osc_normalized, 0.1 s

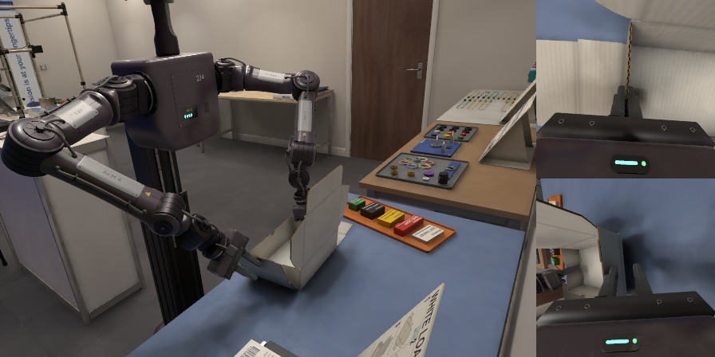R 460 -214 108, 37 55 -75, -4 -80 -60, 24. L 470 124 29, 24 -1 -97, -4 -100 0, 3. Base. Camera 930 -829 675, -51 77 -38, 85 53 -7

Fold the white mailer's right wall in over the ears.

[0.000, 0.045, 0.011, -0.074, 0.004, 0.000, -0.04, 0.000, 0.000, 0.000, 0.000, 0.000, 0.000, 0.99, 0.000, 0.000, 0.000]
